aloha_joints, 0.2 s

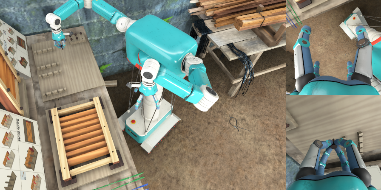R joints 41 102 -41 95 103 -85 7, 380 -570 147, 0 1 -100, 100 2 0, 10, tips 0 -11 123, 12 0 123, 0 13 123, -12 0 123. L joints 101 64 -56 99 -66 113 -25, 413 236 344, 0 0 -100, 0 -100 0, 126, tips 0 73 123, 73 0 123, 0 -73 123, -73 0 123. Torso joints 386. Base. Camera 933 607 1253, -47 -36 -81, -67 74 6
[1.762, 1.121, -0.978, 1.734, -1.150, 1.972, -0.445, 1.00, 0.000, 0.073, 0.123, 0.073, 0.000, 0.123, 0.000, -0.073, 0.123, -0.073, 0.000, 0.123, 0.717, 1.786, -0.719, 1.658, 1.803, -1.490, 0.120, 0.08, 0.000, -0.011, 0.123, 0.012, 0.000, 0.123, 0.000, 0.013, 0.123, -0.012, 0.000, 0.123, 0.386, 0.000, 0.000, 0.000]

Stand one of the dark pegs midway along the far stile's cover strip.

[1.762, 1.123, -0.976, 1.737, -1.148, 1.972, -0.443, 1.00, 0.000, 0.073, 0.123, 0.073, 0.000, 0.123, 0.000, -0.073, 0.123, -0.073, 0.000, 0.123, 0.722, 1.781, -0.718, 1.657, 1.800, -1.495, 0.124, 0.00, 0.000, -0.002, 0.118, 0.000, 0.000, 0.116, 0.000, 0.000, 0.116, -0.001, 0.000, 0.117, 0.386, 0.004, -0.003, 0.085]
